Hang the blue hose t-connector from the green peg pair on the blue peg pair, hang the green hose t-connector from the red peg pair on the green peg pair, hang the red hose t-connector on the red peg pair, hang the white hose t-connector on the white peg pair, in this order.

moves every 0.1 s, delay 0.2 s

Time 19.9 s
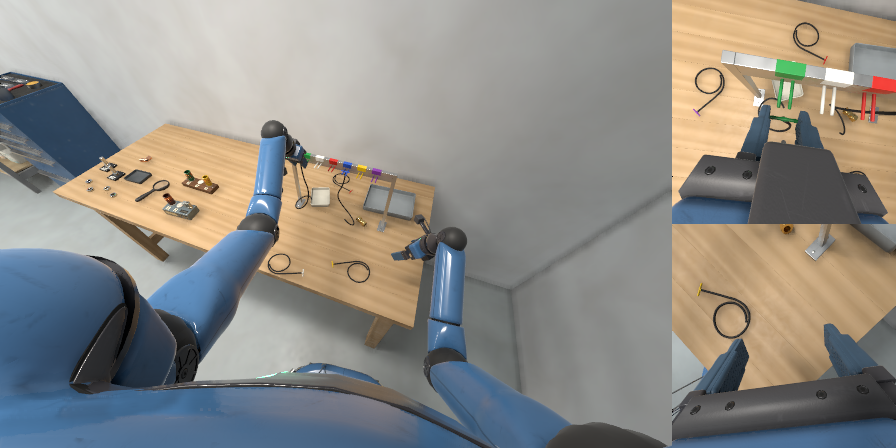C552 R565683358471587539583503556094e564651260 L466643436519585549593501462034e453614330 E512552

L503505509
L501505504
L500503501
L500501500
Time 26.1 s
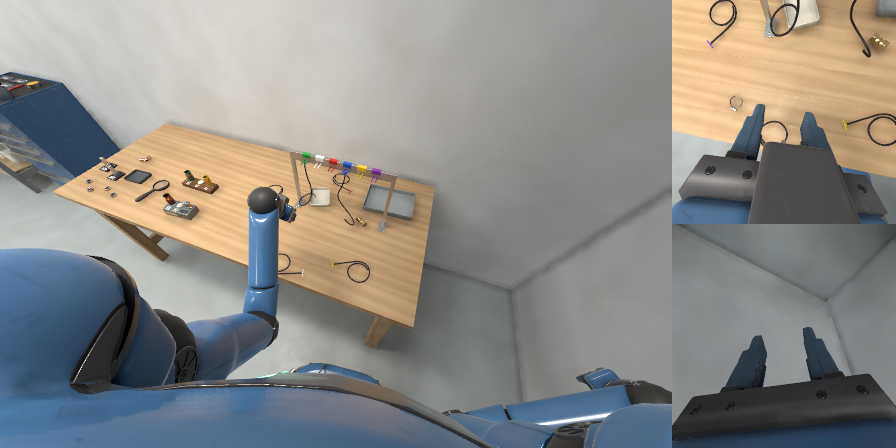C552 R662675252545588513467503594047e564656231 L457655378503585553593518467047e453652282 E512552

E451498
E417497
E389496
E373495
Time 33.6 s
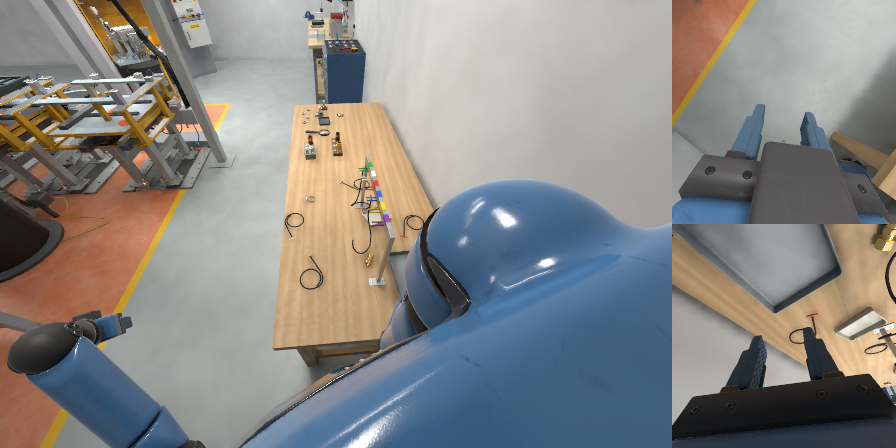C550 R585676367519588543406503535047e539657278 L359656289461585536585518550047e429652225 E462550

R500512526500498501500
R500517534500497501500
R499520541500496501500
R498522543501496501500
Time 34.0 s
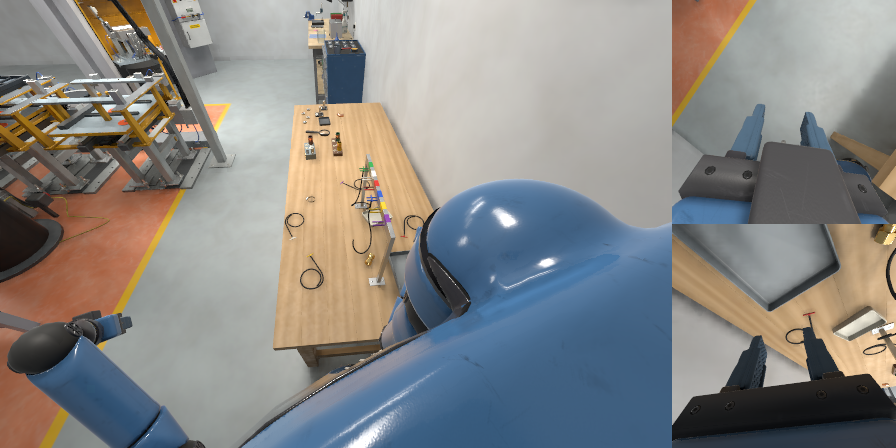C550 R586679374518588543406503533047e542657282 L359656289461585536585518550047e430652225 E462550

R498523543501496500500
R499525542501496500500
R499528540501496501500
R499530537501497501500
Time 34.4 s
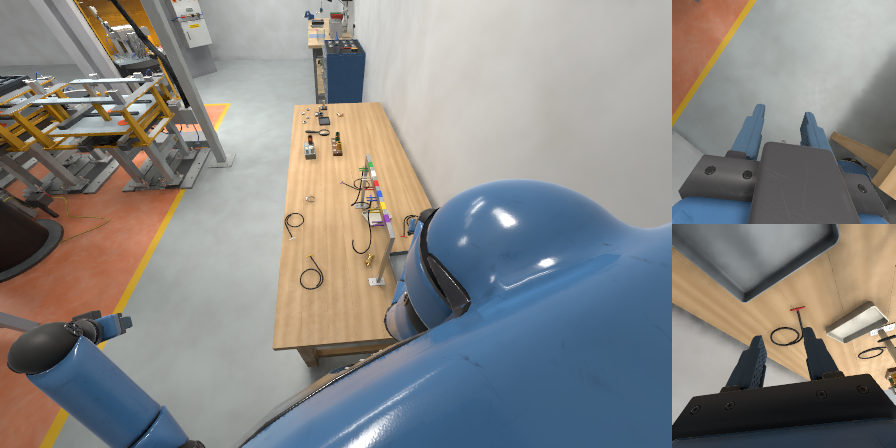C550 R585689392514589544404502528047e546654294 L359656289461585536585518550047e430652225 E462550

R499530532501497500500
R499527525
R499521517500499500500
R499514510500499501500
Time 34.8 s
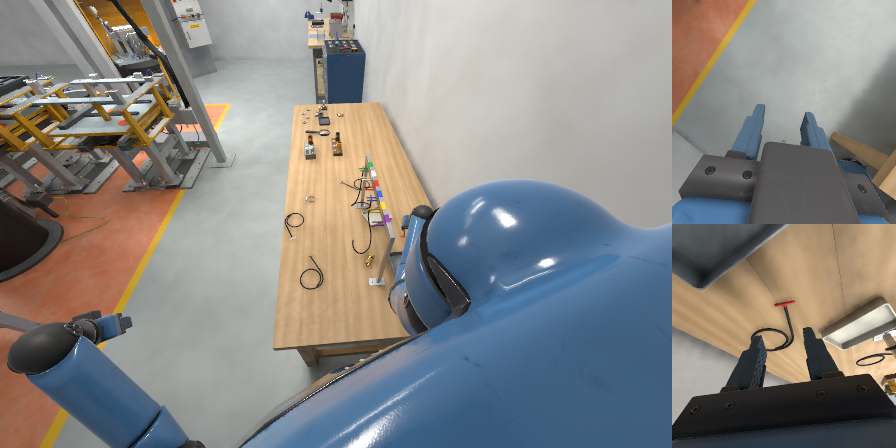C550 R584702408511588546403501522047e550649307 L359656289461585536585518550047e430652225 E462550

R500507504
hold
hold
hold
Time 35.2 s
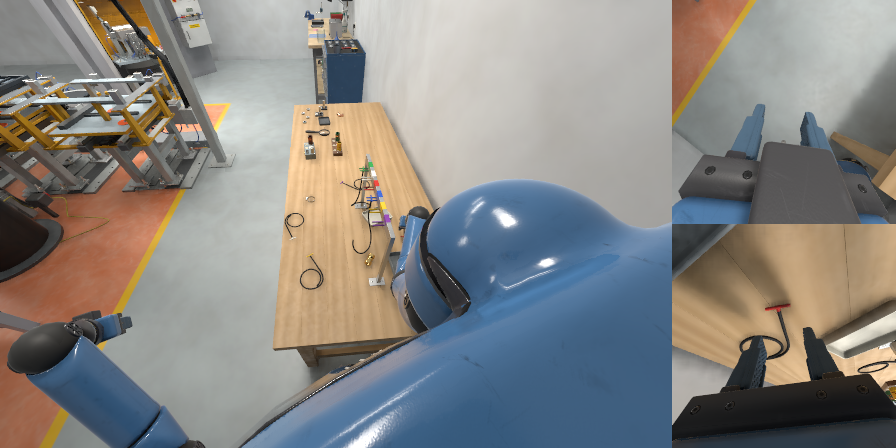C550 R584709413510589545402500521047e551646312 L359656289461585536585518550047e430652224 E462550

R500506500
R501512500
R501515499
R501515499
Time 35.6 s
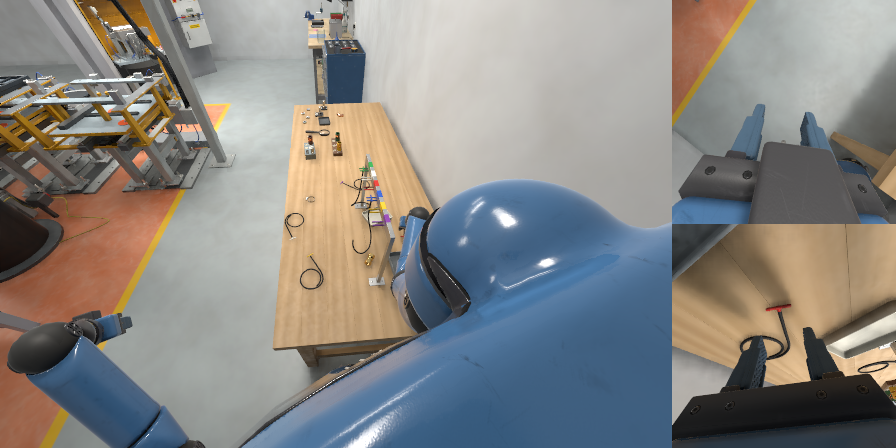C550 R584710414510588546402500521047e551646312 L359656289461585536585518550047e430652225 E462550

R500514499
R500511499
R500509500
R500508500
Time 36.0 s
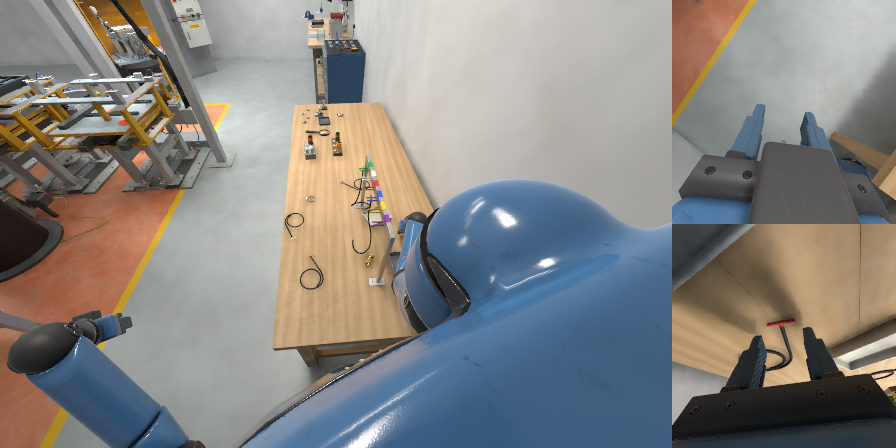C550 R584716413510588546402500521047e552645314 L359656289461585536585518550047e430652225 E462550

hold
hold
hold
R500500500500500500460
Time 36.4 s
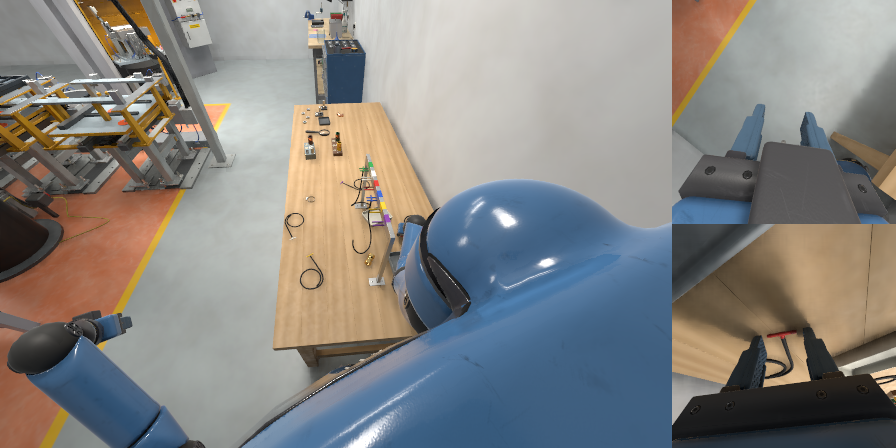C550 R584720413510588546402500521047e552645315 L359656289461585536585518550047e430652225 E462550

R500500500500500500460
R500500500500500500460
R500500500500500500460
hold
hold
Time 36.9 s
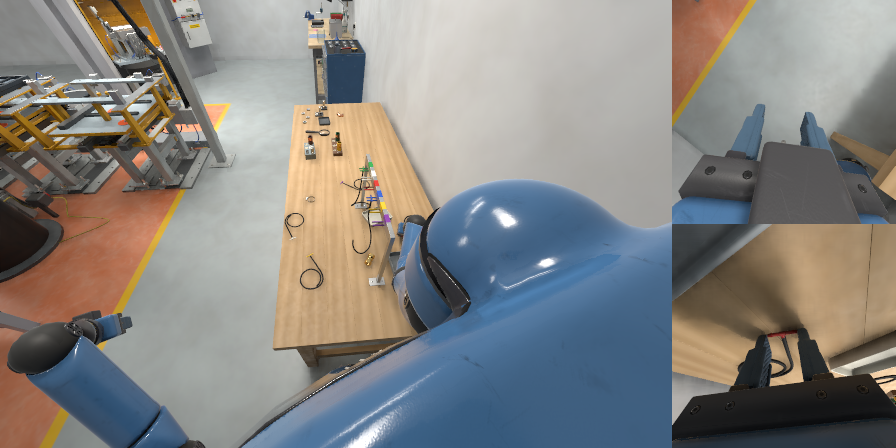C550 R584720413510588546402500521034e552645315 L359656289461585536585518550047e430652225 E462550

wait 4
R500491499
R501481500
R501471501
R501464501500500499500
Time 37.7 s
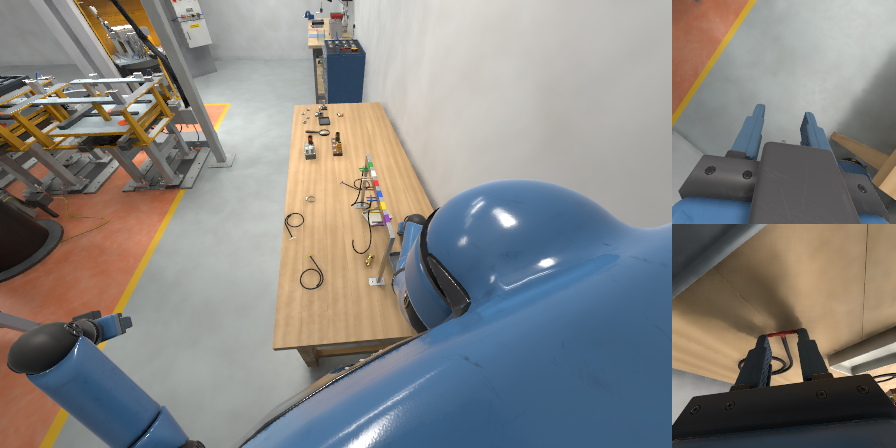C550 R584717413510588546402500521034e552645314 L359656289461585536585518550047e430652224 E462550

R503456503501500499500
R504450506502501499500
R505448507
R506448508501500499500
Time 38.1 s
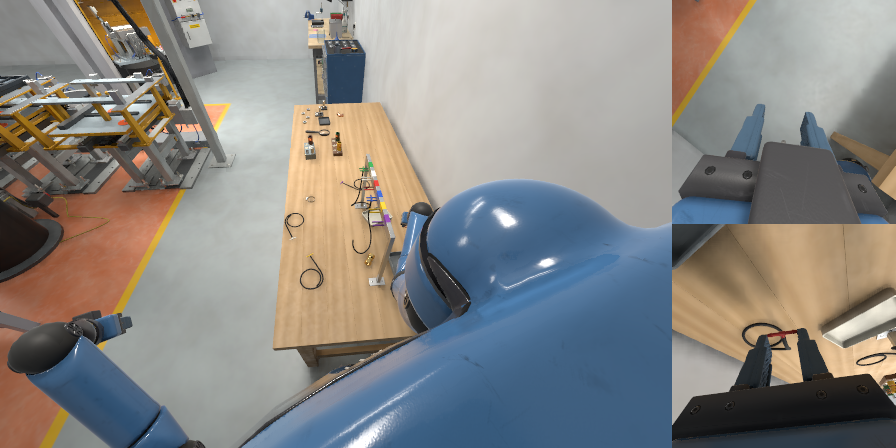C550 R585700414511588547402501522034e551647312 L359656289461585536585518550047e430652225 E462550

R506447508502500499500
R505447507503501499500
R504447506503501499500
R504447505503500498500
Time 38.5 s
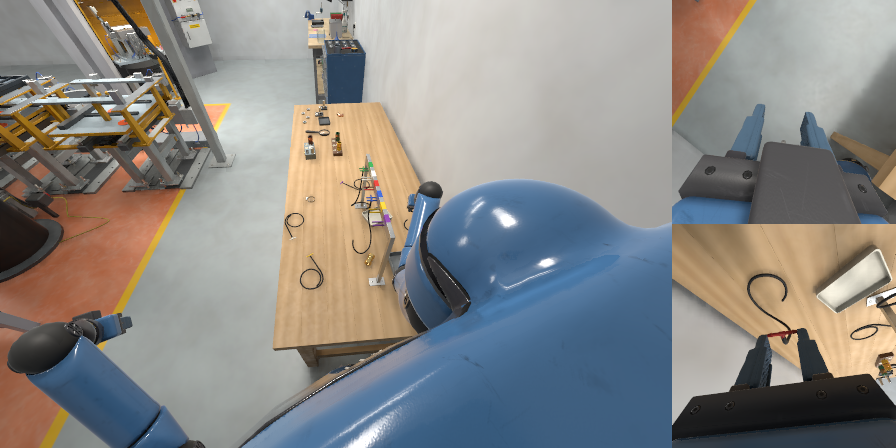C550 R588677418513586549403502522034e553644315 L359656289461585536585518550047e430652225 E462550

R504446505504500498500
R503446505504500498500
R502447504505500498500
R501446504506500498500
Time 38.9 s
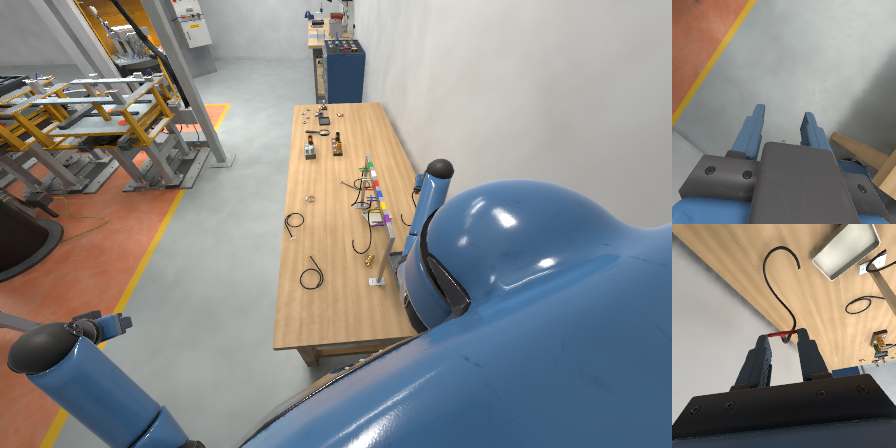C550 R589653420515583554403503523034e555641320 L359656289461585536585518550047e430652225 E462550

R500446503506500497500
R500446503506500497500
R499446502507499497500
R499445502508499497500
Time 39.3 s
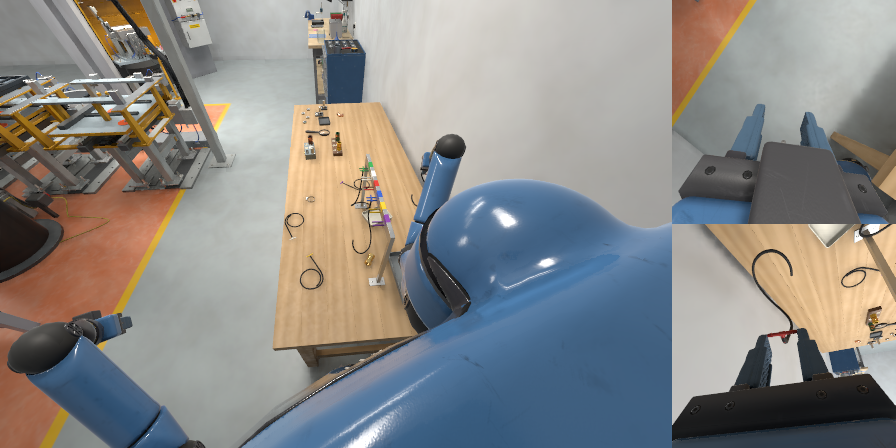C550 R589629421518577561403505523034e557635327 L359656289461585536585518550047e430652225 E462550

R499445501508500497500
R498445501508500497500
R497445501509499497500
R497445501509499497500
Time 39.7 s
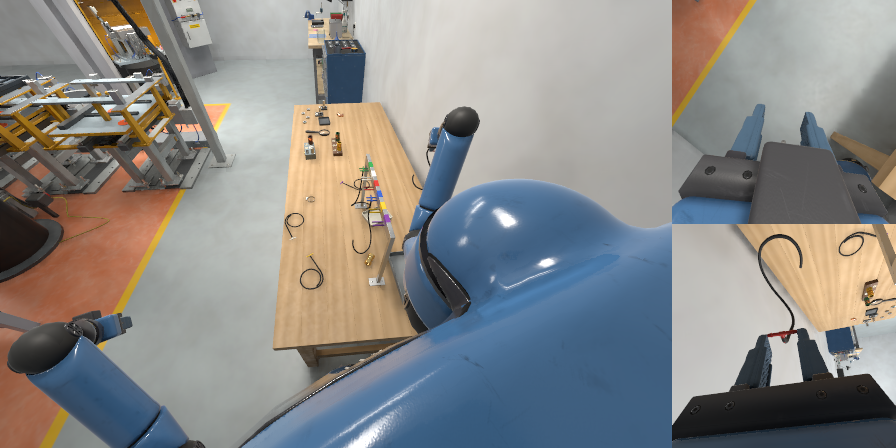C550 R589602422522567571403507523034e560626336 L359656289461585536585518550047e430652225 E462550

R495445502509499497500
R491446502508499497500
R485448504508497497500
R478452506508496498500
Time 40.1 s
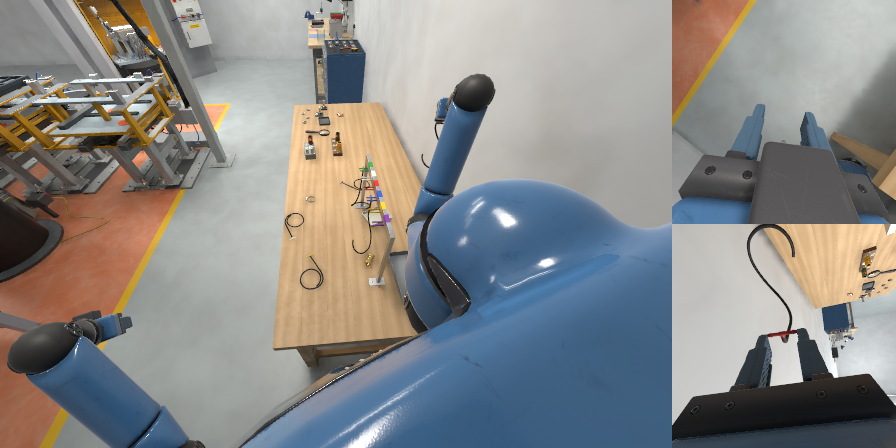C550 R587581423523558578403508523034e561619341 L359656289461585536585518550047e430652225 E462550

R471461507507495499500
R468471507506494499500
R474482506504495499500
R482490505503497500500
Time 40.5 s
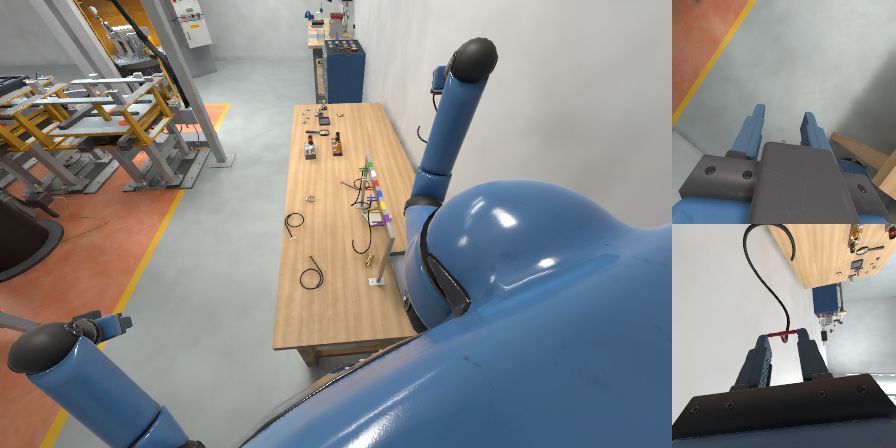C550 R576562425519548585402508517034e559609349 L359656289461585536585518550047e430652225 E462550

R491496503
hold
R501500499500499500500
hold
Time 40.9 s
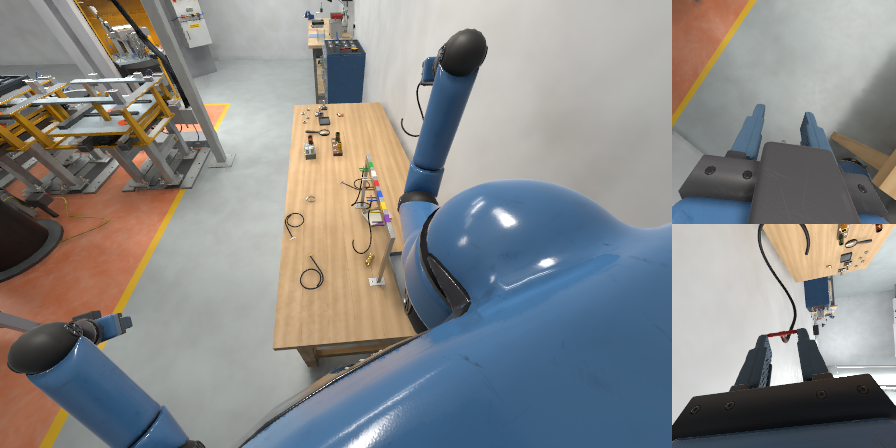C550 R570558427516545588401508514034e555607351 L359656289461585536585518550047e430652225 E462550

hold
R500500500
hold
hold
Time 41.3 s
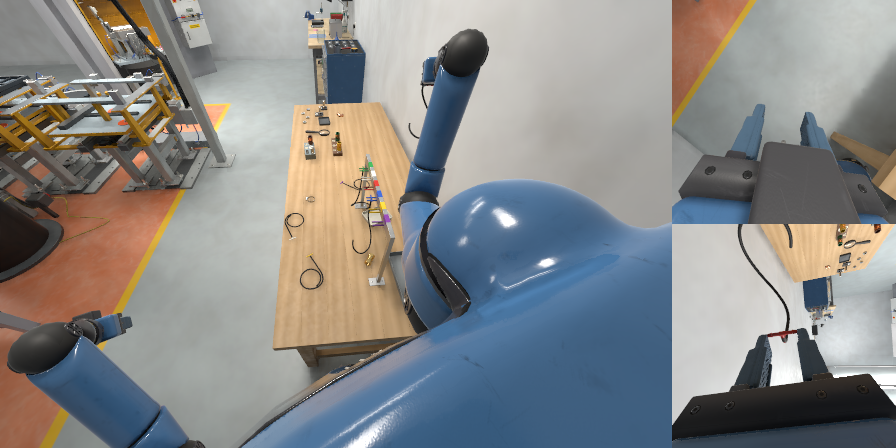C550 R570558427515545588401508513034e555607351 L359656289461585536585518550047e430652225 E462550

hold
hold
hold
hold
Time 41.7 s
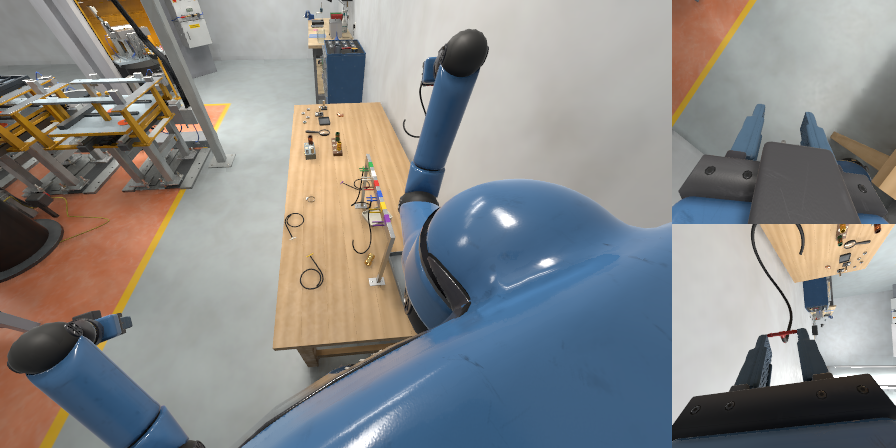C550 R570558427515545588401508513034e555607351 L359656289461585536585518550047e430652225 E462550

hold
hold
hold
hold
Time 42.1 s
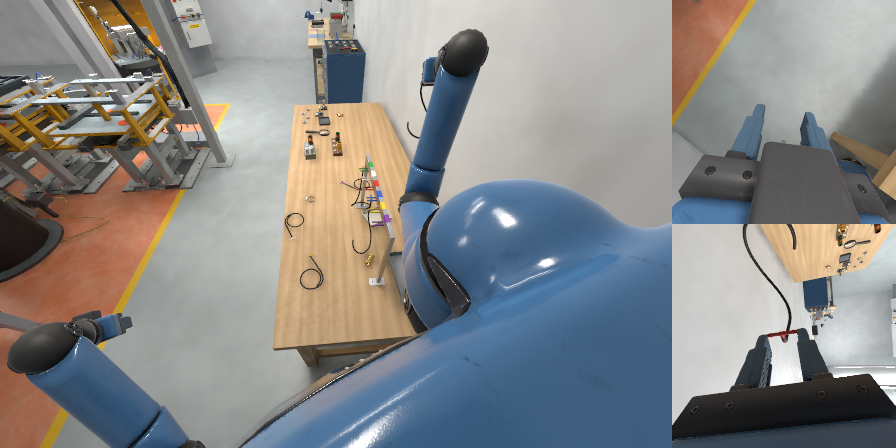C550 R570558427515545588401508513034e555607351 L359656289461585536585518550047e430652225 E462550

hold
hold
hold
hold
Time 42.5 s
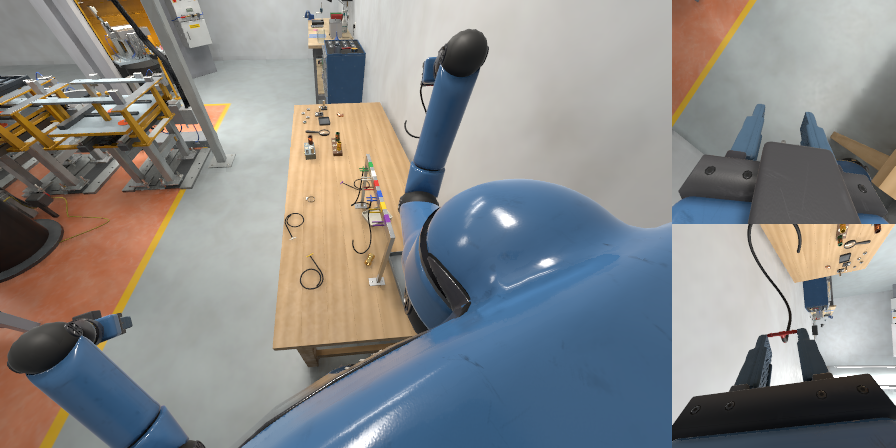C550 R570558427515545588401508513034e555607351 L359656289461585536585518550047e430652225 E462550

hold
R491500499500499499500
R480500498499497497500
R467500497499495494500
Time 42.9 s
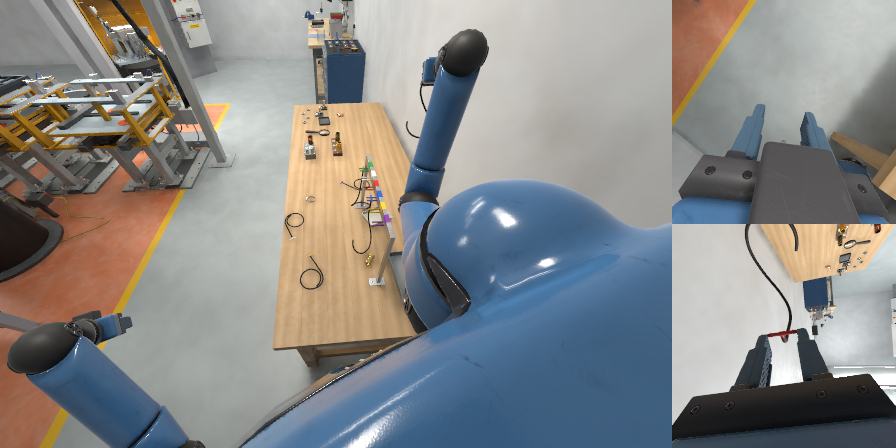C550 R568558427515545588401509512034e554607351 L359656289461585536585518550047e430652225 E462550

R457500496499493492500
R450500496498492491500
R447499496498491491500
R447499495499490491500
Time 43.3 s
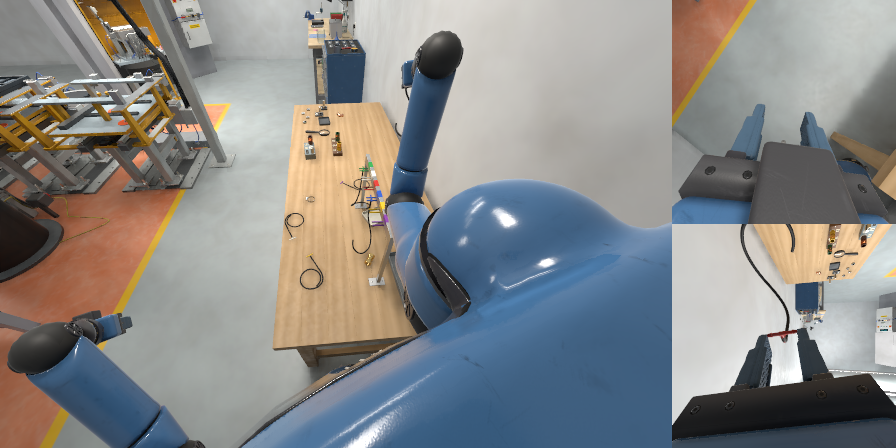C550 R554558426512545588402518504034e546608352 L359656289461585536585518550047e430652225 E462550

R448500495499491491500
R447502495499491490500
R447503495499491489500
R449509495498491487500
